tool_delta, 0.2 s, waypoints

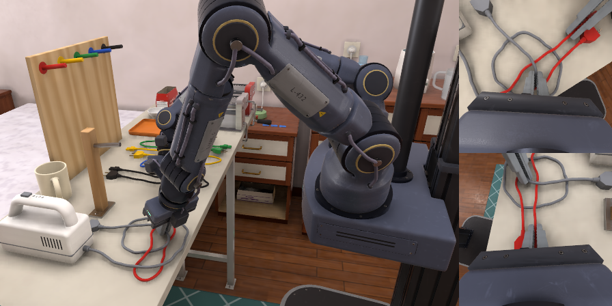R -170 535 828, -2 78 -63, -100 0 3, 5. L -158 531 702, -30 89 34, 75 0 66, 5. Base. Camera 551, 0 43 90, 100 0 0

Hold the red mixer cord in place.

R500500500500500500495 L509503482497501505495 B500500500
